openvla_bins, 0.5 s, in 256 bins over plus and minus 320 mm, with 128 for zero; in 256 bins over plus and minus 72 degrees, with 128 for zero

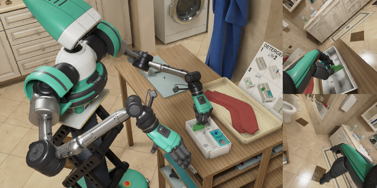R 93 199 1036, 7 78 62, 91 20 -35, 96, tips 15 -12 123, 21 106 124, 4 106 125, -13 107 122, -28 104 102. L 284 135 1554, 7 79 61, -38 -55 75, 4, tips 15 -36 124, 24 -54 126, 6 -55 125, -10 -42 56, -22 -42 51. Base. Camera 1196, -7 -78 -62

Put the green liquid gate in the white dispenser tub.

128 128 128 128 128 128 255 128 128 128 128 128 128 128 128 128 128 128 128 128 128 128 129 134 133 128 128 128 1 128 128 128 128 128 128 128 128 128 128 128 128 128 128 128 128 128 128
